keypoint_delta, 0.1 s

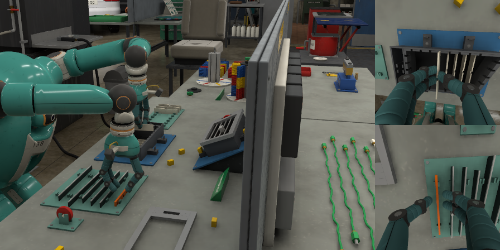R -169 512 1013, -5 100 1, -97 -5 23, 19, tips 0 -19 145, 12 17 147, -12 17 147. L -158 470 1394, 2 99 10, -23 10 -97, 0, tips 0 7 144, 12 -6 146, -12 -6 147. Base. Camera 554, 0 32 95, 100 0 0

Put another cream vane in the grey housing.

R500500500505500499496499501t500500500i500500500m500500500 L504503495488499507490497515t500478486i500519490m500521489
